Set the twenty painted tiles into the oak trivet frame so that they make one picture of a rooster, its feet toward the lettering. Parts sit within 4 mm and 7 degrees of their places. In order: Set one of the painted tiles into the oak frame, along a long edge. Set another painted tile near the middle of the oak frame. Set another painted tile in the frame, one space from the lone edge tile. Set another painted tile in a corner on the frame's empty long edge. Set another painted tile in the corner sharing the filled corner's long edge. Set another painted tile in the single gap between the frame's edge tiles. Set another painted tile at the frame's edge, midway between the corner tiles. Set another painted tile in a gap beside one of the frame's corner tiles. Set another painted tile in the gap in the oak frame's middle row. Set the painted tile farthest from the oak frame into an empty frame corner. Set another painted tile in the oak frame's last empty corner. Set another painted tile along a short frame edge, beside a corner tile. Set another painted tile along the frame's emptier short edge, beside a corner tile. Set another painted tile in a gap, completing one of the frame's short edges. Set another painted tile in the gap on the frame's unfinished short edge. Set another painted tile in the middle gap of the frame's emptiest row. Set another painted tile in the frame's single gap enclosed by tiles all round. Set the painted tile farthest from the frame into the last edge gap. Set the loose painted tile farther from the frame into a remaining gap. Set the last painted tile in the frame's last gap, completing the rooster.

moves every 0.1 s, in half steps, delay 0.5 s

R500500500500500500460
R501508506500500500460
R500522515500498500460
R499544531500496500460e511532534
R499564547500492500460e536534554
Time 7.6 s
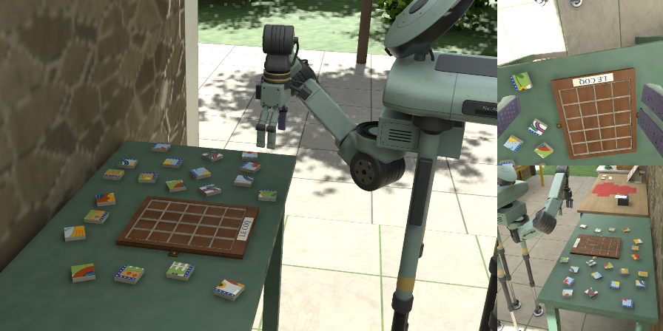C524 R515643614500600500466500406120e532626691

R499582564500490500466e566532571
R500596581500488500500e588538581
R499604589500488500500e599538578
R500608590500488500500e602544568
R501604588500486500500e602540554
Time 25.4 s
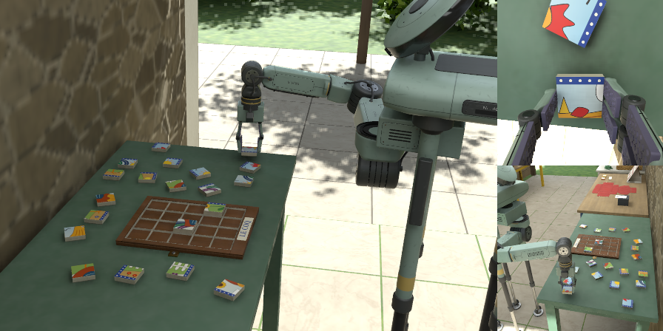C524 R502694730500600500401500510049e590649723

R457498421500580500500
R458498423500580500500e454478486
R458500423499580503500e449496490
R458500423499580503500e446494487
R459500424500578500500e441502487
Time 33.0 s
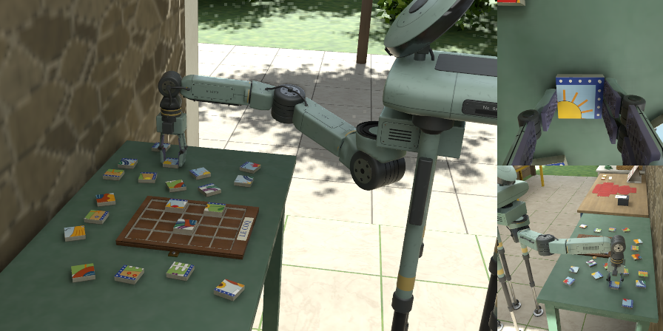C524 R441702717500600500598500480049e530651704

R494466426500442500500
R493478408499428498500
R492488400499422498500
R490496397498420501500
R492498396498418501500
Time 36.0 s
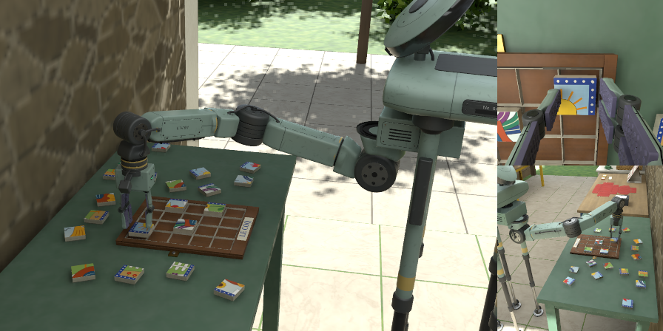C524 R431695602500600500402500518043e501651656

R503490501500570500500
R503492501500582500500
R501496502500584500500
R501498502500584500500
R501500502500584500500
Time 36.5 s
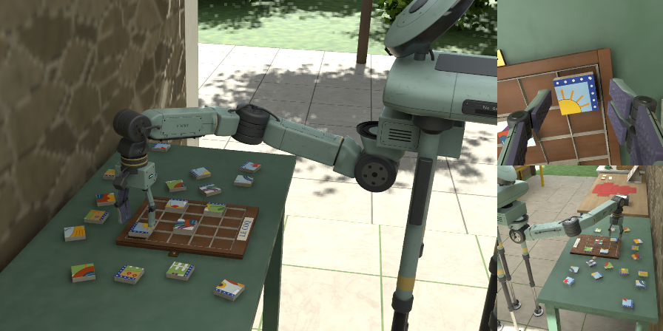C524 R431693602500600500411500546063e501649656

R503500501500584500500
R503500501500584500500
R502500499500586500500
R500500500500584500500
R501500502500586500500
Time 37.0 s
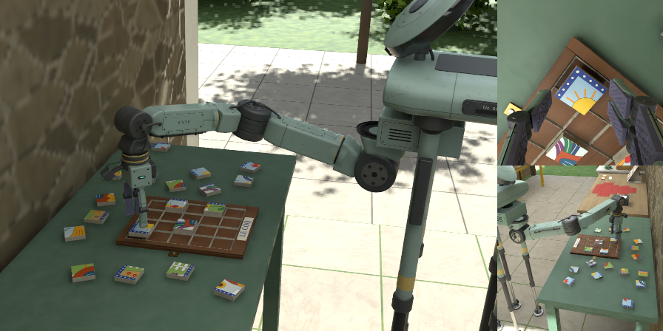C524 R431692602500600500470500595063e502647657

R503500501499586498500
R503500501499586498500
R501500502502584499500
R501502502502584499500
R502504499500582500500
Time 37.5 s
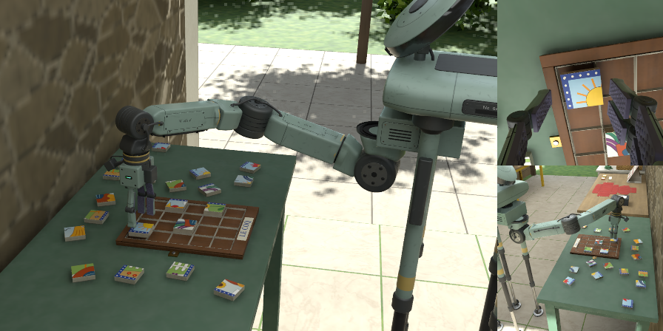C524 R432692603500600500548500588063e503645657

R501506502500580500500
R501506502500570500500
R501506502500552500500
R502506499500536500500
R500502500500520500500
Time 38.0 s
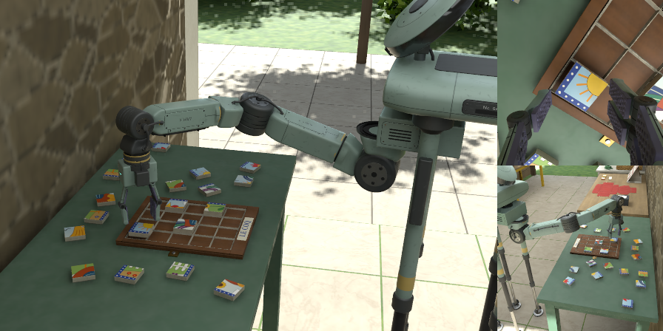C524 R432692603500600500596500526063e503643657

R500500500
hold
hold
R500510500
R500522500
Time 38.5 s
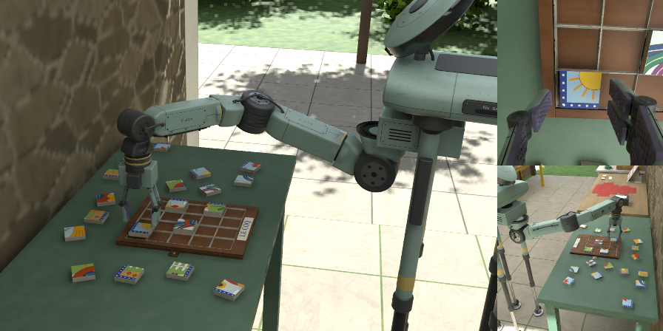C524 R432693603500600500598500482063e504642658

R500526500
R500520500500500500480
R500512500
R498506501
hold
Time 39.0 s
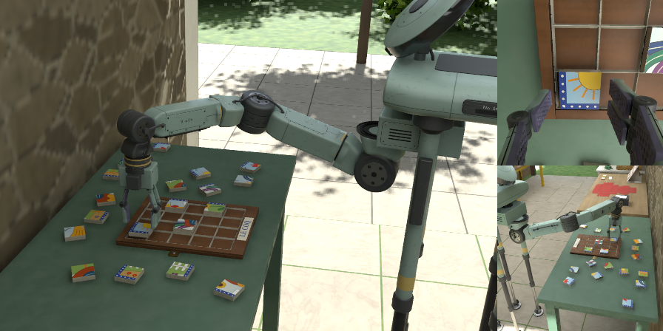C524 R432696603500600500598500482063e504643658

R500502500
hold
hold
R500502500500500500490
hold
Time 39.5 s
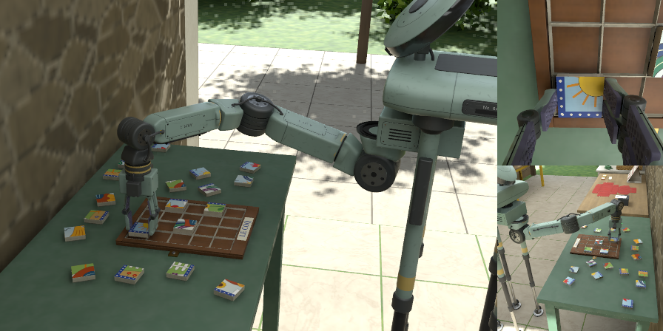C524 R432699603500600500598500482050e503644659

hold
R500494500
R500484500
R499476498
R497476497
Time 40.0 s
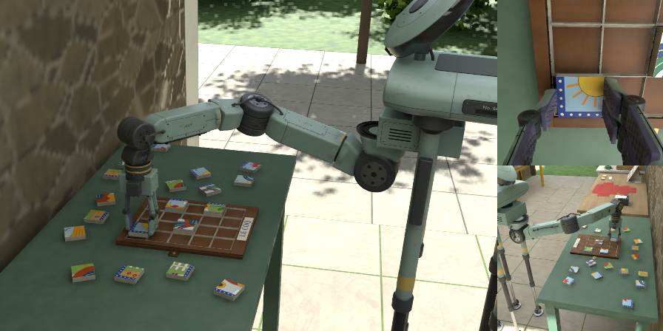C524 R432699603500600500598500482049e503644659

R494484496500502500500
R494496496
R496504495
R497506497
hold
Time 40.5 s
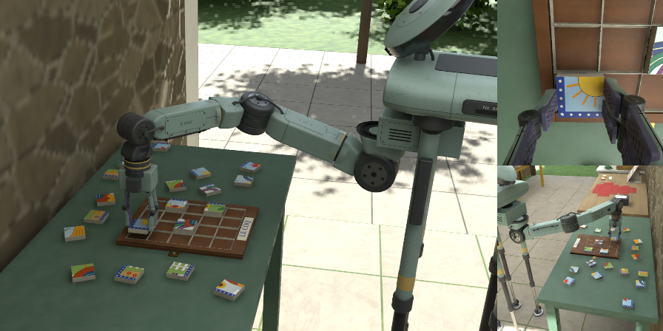C524 R432695603500600500598500482049e503642657

hold
hold
R500508500
R500516500
R500522500
